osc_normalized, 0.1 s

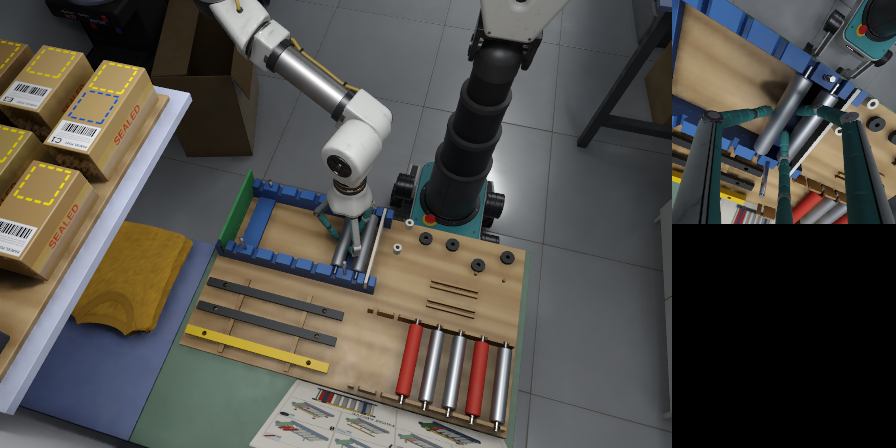R 445 -235 833, 3 0 -100, 2 100 0, 40, tips 0 -27 199, 22 13 199, -22 14 199. Base. Camera 921 -117 1765, -47 -14 -87, -26 96 -2

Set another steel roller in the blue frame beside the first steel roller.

[0.003, 0.000, 0.048, 0.000, 0.000, 0.000, 0.49, 0.000, 0.000, 0.000, 0.000, 0.000, 0.000, 0.000, 0.000, 0.000, 0.000, 0.000, 0.000]
